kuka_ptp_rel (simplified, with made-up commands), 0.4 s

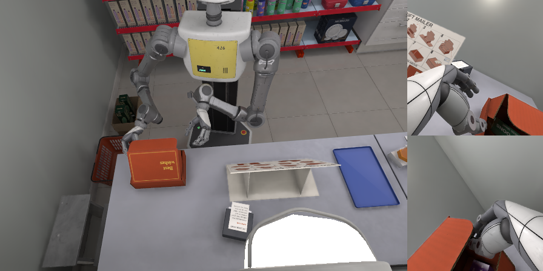R joints -11 41 -24 124 -35 -54 149, 544 -343 926, 85 38 -37, 41 -91 0, 0, tips 18 44 133, 25 60 136, 6 58 135, -11 53 131. L joints 17 4 -75 123 -51 -103 128, 436 -65 974, 66 -52 -54, -65 -76 -6, 55, tips 13 -15 134, 25 -86 136, 6 -86 136, -11 -86 131. Torso joints 743. Base. Camera 952 156 1886, -50 -15 -85, -17 98 -7

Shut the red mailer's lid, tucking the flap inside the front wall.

R: PTP_REL {A1 -0.04, A2 -0.07, A3 -0.05, A4 0.06, A5 -0.13, A6 -0.04, A7 -0.01}
R: SET_index({index_x 0.2, index_y 1.1, index_z 0.4})
R: SET_ring({ring_x 0.0, ring_y -1.1, ring_z -1.0})
L: PTP_REL {A1 9.07, A2 -4.54, A3 6.44, A4 1.81, A5 14.49, A6 -5.34, A7 -17.51}
L: GRIP(54.2)
L: SET_thumb({thumb_x 0.0, thumb_y -1.2, thumb_z 0.0})
